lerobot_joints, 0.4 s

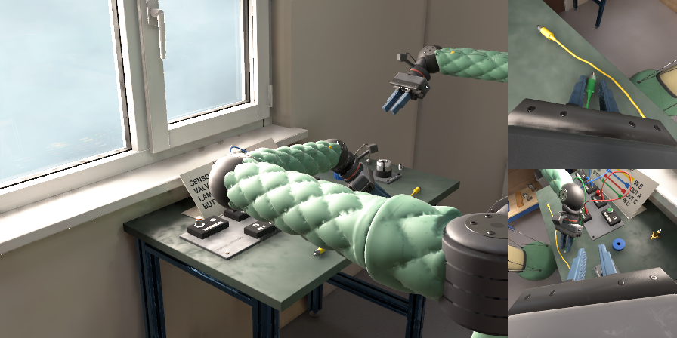R joints 108 65 -106 82 -35 74 -74, 838 -457 236, 7 76 -64, 100 -10 0, 24. L joints 87 6 -100 78 -41 62 -80, 702 -307 20, -53 -56 -64, -72 69 0, 24. Torso joints 467. Camera -236 844 666, 76 -55 -35, -59 -80 -2
{"right_j1.pos": 108.4, "right_j2.pos": 64.9, "right_j3.pos": -105.8, "right_j4.pos": 82.3, "right_j5.pos": -35.3, "right_j6.pos": 74.2, "right_j7.pos": -74.5, "right_grip.pos": 22, "left_j1.pos": 87.1, "left_j2.pos": 6.4, "left_j3.pos": -99.6, "left_j4.pos": 77.5, "left_j5.pos": -40.9, "left_j6.pos": 61.6, "left_j7.pos": -80.3, "left_grip.pos": 22, "t1.pos": 467.2}

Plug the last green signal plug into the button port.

{"right_j1.pos": 108.3, "right_j2.pos": 64.9, "right_j3.pos": -105.8, "right_j4.pos": 82.3, "right_j5.pos": -35.2, "right_j6.pos": 74.2, "right_j7.pos": -74.5, "right_grip.pos": 22, "left_j1.pos": 86.9, "left_j2.pos": 6.4, "left_j3.pos": -99.7, "left_j4.pos": 77.3, "left_j5.pos": -40.9, "left_j6.pos": 61.6, "left_j7.pos": -80.4, "left_grip.pos": 0, "t1.pos": 467.2}
